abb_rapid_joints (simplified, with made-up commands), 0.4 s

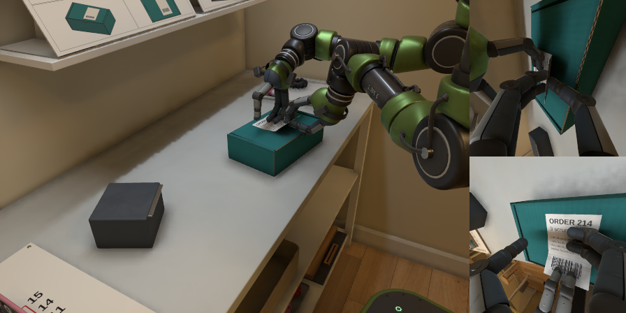R joints -13 14 79 66 -80 96, 542 52 876, 1 46 -89, 3 -89 -46, 57, tips 0 -39 137, 12 36 138, -12 35 136. L joints -39 -10 110 -10 -88 39, 475 24 879, 83 1 -56, -56 -1 -83, 0, tips 0 6 145, 12 -7 147, -12 -7 146. Torso joints 672. Base. Camera -5 747 1289, 59 -62 -51, -74 -67 -4
T_ROB_R: MoveAbsJ [-13.1,14.1,79.3,66.5,-79.5,96.4], v10, fine, tool0;
T_ROB_R: g_MoveTo 57.2;
T_ROB_R: Set_thumb [0.0,-38.8,136.9];
T_ROB_R: Set_index [11.5,36.0,137.7];
T_ROB_R: Set_middle [-11.5,35.0,136.4];
T_ROB_L: MoveAbsJ [-38.6,-9.5,110.1,-10.1,-88.2,38.9], v10, fine, tool0;
T_ROB_L: g_MoveTo 0.0;
T_ROB_L: Set_thumb [0.0,5.5,144.7];
T_ROB_L: Set_index [11.5,-6.6,146.6];
T_ROB_L: Set_middle [-11.5,-6.8,145.8];
Set_torso [671.6];
Set_base [0.0,0.0,0.0];

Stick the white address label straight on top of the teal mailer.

T_ROB_R: MoveAbsJ [-13.2,14.0,78.4,67.1,-79.1,95.5], v10, fine, tool0;
T_ROB_R: g_MoveTo 61.5;
T_ROB_R: Set_thumb [0.0,-38.4,137.5];
T_ROB_R: Set_index [11.5,38.5,138.7];
T_ROB_R: Set_middle [-11.5,40.8,139.9];
T_ROB_L: MoveAbsJ [-38.7,-9.6,110.4,-10.1,-88.3,38.9], v10, fine, tool0;
T_ROB_L: Set_thumb [0.0,-7.7,137.8];
T_ROB_L: Set_index [11.5,5.6,141.0];
T_ROB_L: Set_middle [-11.5,4.4,140.5];
Set_base [0.0,0.1,0.0];
